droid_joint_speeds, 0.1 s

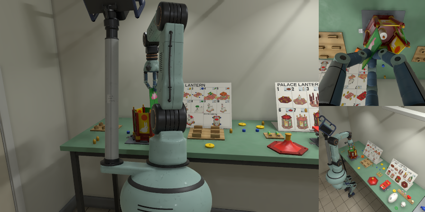R joints -28 -11 108 -5 74 -33, 301 147 1087, 0 -1 -100, 46 89 -1, 0, tips 0 -10 146, 5 4 146, -6 4 146. Torso joints 178. Base. Camera -925 -195 1274, 95 24 -21, 24 -97 -4

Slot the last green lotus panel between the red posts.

[0.01, 0.01, 0.06, 0.00, -0.07, 0.00, 0.98, 0.000, 0.000, 0.000, 0.000, 0.000, 0.000, 0.000, 0.000, 0.000, 0.000, 0.000, 0.000, 0.00]
